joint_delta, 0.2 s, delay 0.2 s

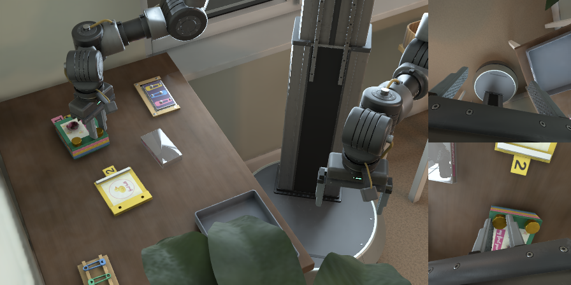R joints 2 12 62 77 -71 -86 -57, 282 -558 57, 0 0 -100, 92 -40 0, 24. L joints 21 -8 -26 83 10 -106 18, 508 65 179, 0 0 -100, 0 -100 0, 110. Torso joints 945. Base. Camera 1330 -50 1181, -68 -13 -72, -19 98 -1

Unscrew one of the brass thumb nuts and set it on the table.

R490509480492503518458491 L501499499498500500501500 B500500500
